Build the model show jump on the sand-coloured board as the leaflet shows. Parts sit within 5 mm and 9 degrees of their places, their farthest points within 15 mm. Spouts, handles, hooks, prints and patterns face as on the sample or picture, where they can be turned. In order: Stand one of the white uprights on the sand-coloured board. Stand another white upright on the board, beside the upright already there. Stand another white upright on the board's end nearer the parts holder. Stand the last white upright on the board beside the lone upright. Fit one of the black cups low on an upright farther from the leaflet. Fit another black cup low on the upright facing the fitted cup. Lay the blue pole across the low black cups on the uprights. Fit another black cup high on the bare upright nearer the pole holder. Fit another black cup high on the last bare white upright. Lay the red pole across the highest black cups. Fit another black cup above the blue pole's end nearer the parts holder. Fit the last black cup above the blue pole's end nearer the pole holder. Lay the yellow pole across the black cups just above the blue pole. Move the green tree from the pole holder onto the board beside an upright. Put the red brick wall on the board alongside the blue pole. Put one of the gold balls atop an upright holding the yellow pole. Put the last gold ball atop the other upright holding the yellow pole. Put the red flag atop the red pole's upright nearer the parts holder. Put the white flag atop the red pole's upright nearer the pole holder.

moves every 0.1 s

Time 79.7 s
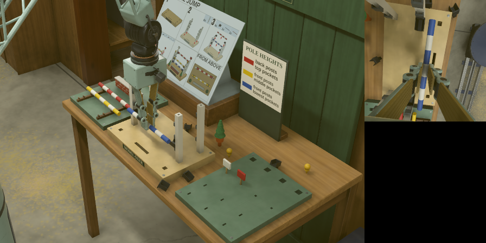C534 R468757627500600500419500441014e437565591

R504501503
R507502506
R509502507
R509501507
R509501507
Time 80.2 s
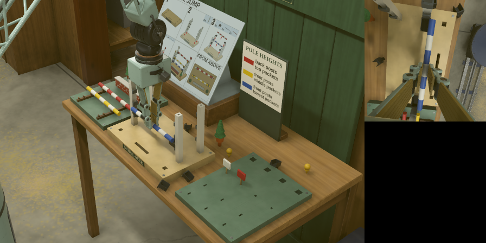C534 R472758630499600500419499441014e439567592

R509504507
R505506504
R502507502
R500506500
R500505500
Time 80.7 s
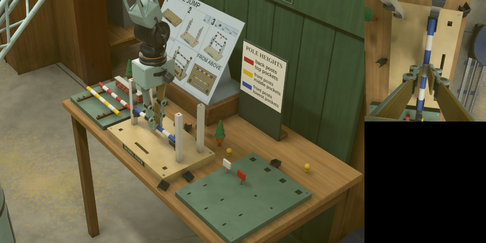C534 R474761632499600500419499441014e441570594

R500503500
hold
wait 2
R500500500500500500512
hold
hold
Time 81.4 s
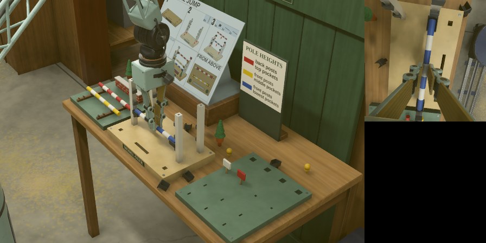C534 R474762632500600500419500441014e441570594

hold
hold
hold
R500499500500500500506
hold
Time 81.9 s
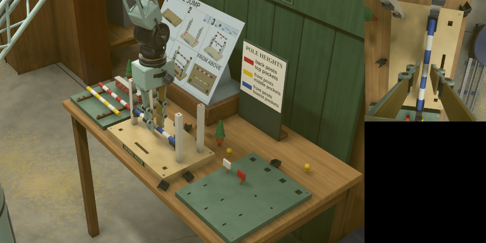C534 R474761632500600500419500441032e441570594

R500500500
hold
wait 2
R500493500
R500486500
R500477496
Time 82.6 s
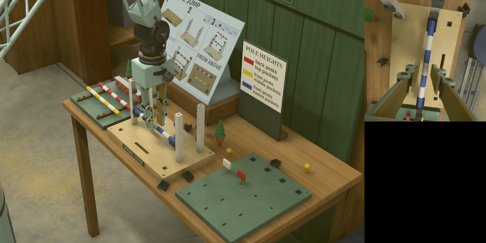C534 R474758632500600500419500441032e440568593

R500475490501500501510
R500480474502499502500
R500488459503497503500
R500493450504496504500
R499495447505497505500
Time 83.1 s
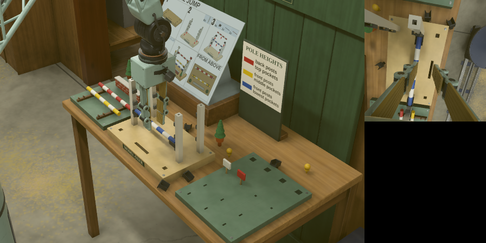C534 R474749616497600505421501438042e442557578

R500495446504497505500
R500495445504496505500
R499495446504496505500
R499496446503496506500
R501498448503496506500
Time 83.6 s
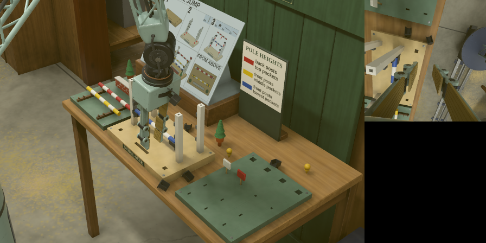C534 R474746586488598515426501433042e452551554

R504501452503496505500
R512508465502497504500
R521517481501498504500
R531526499500498503500
R537530512
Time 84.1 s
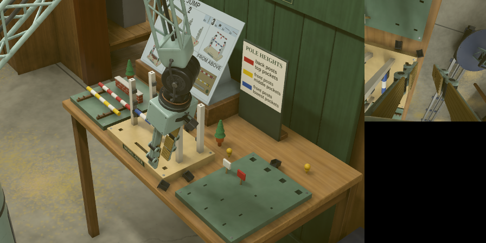C534 R483752571480596520429500430042e467558541

R539532521499499500500
R538531524
R536529525
R531525523
R523518517
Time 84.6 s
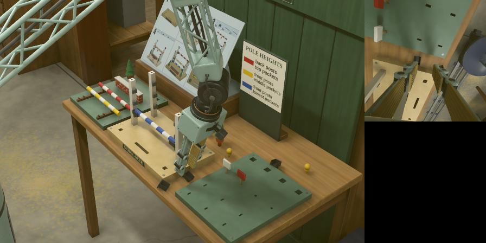C534 R502768582478596518430497429042e480578549

R514511511
R507505506
hold
hold
hold
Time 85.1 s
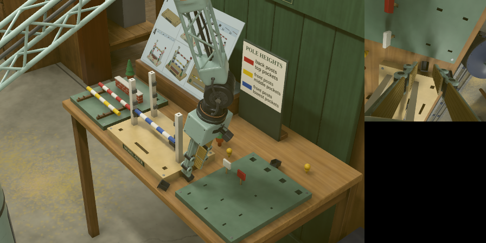C534 R506771585479596519430499429042e482581551

R498506502
R497512503
R496518505500500499500
R495520505
R495518504
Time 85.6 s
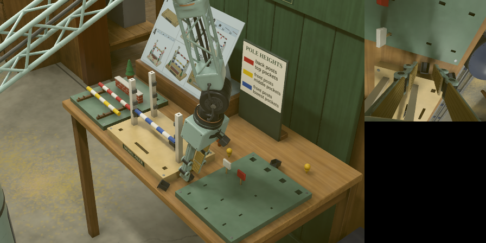C534 R504778587480596519430500429042e484586554

R498513502
R499506501
hold
hold
R500499500500500500460
R500500500500500500460
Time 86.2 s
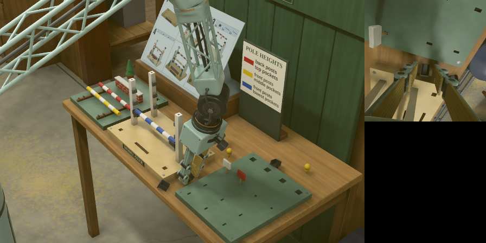C534 R504782587481596519429500429042e485589555

R500500500500500500460
hold
R500500500500500500468
hold
hold
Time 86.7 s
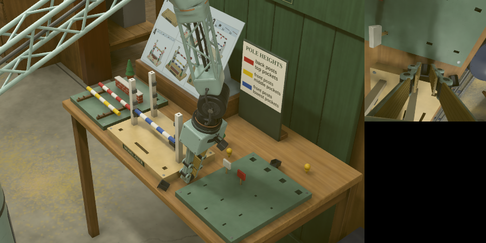C534 R504782587481596519429500429023e485589555

hold
R500494500
R500486500
R502473500
R506464502
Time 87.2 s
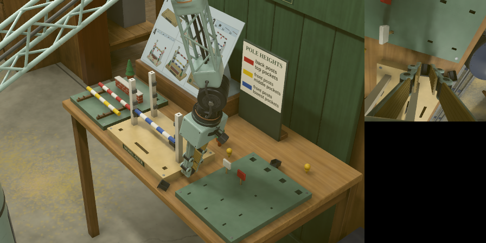C534 R504774588481596520429501429023e482584554

R512456504
R518453506
R521451507
R521451507
R521451507
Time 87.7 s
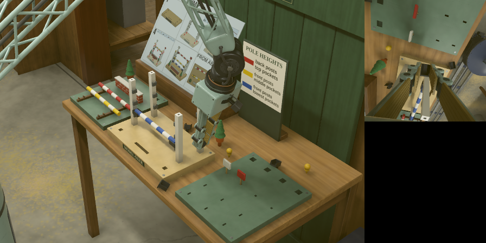C534 R514747591481596519429500429023e472568549

R521451507
R520451508500500500500
R517453511
R509460520499501499500
R499470529497502497500
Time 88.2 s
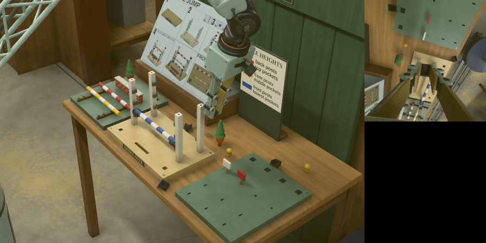C534 R522723598482597518429500430023e463557546

R486482539495502495500
R476492544495503494500
R471502545495503494500
R470506543495503494500
R469508543495503494500
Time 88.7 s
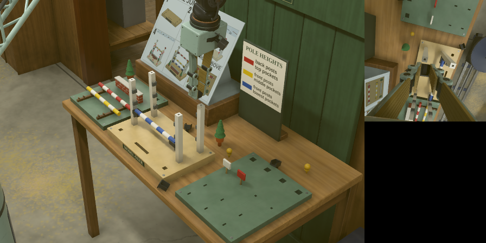C534 R509721621494599508425500434023e449553563

R469508543495503494500
R469508542495502495500
R469508543495502495500
R469508543495503495500
R468508542495503495500
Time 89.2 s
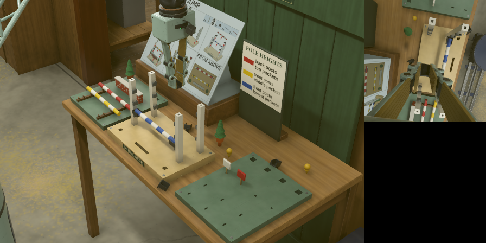C534 R492726645504600496421501438023e435556584

R470509541495503495500
R472509539495502496500
R476510533497501497500
R481511525499501498500
R486510517
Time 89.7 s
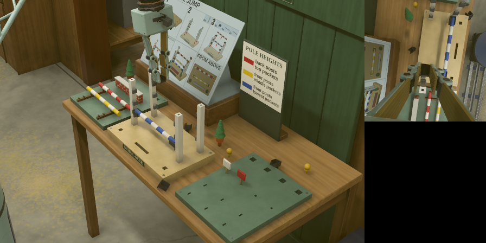C534 R479731663510599488419501441023e424565601

R491508512
R496504506
hold
hold
hold
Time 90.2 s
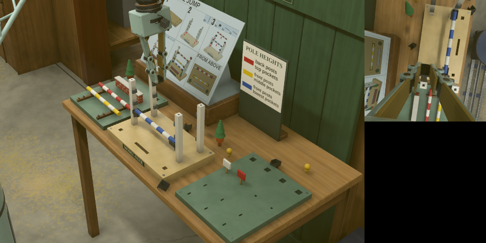C534 R477733665510599490419502441023e423566603

R500500501
R499500502
R497500503
R496500503
R496500504
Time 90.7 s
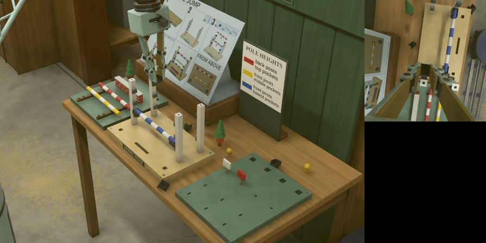C534 R476733667510599489419502441023e423566604

R497500504
R498500503
R498500502
R499501501
R500503500
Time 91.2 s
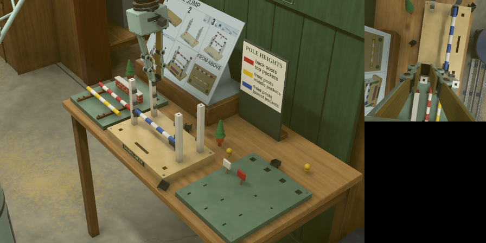C534 R475733668510599489419502441023e422567605

R500504499
R500504499
R500504500
hold
R500502500
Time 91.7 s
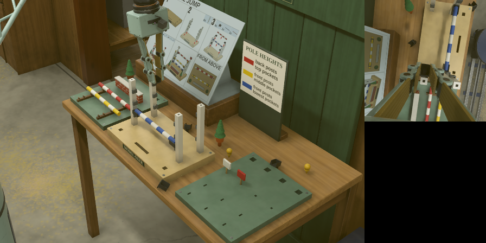C534 R475735668510599490419502441023e422568605

hold
hold
R501504500499500500500
R502507501499500501500
R502509502499500501500
R501508501
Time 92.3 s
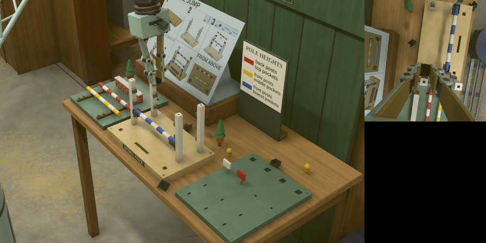C534 R475737668508599488419500441023e424570607

R501506501
hold
hold
R500502500499500500511
R500500500499500500517
